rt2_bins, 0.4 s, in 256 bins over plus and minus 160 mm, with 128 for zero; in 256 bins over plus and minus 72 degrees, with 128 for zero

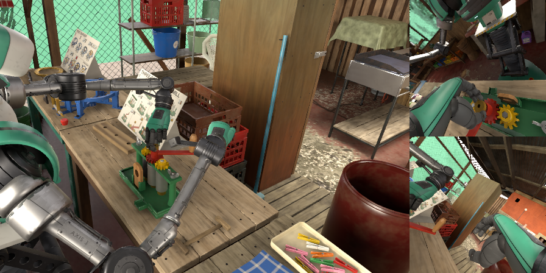R 599 -177 313, 47 39 -79, 61 50 61, 36, tips 15 21 124, 23 72 126, 7 72 125, -10 40 66, -21 39 60. L 513 61 205, 0 -4 -100, 77 64 -3, 22, tips 15 -25 124, 23 -61 125, 7 -63 125, -10 -43 56, -22 -42 51. Base. Camera -6 -839 840, 56 67 -49, 79 -61 8

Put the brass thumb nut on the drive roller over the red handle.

0 128 128 128 128 128 128 159 128 128 128 128 128 128 128 128 128 128 128 128 128 128 128 130 126 127 130 128 161 187 126 144 131 129 121 130 128 121 130 128 128 128 128 128 128 128 128 128
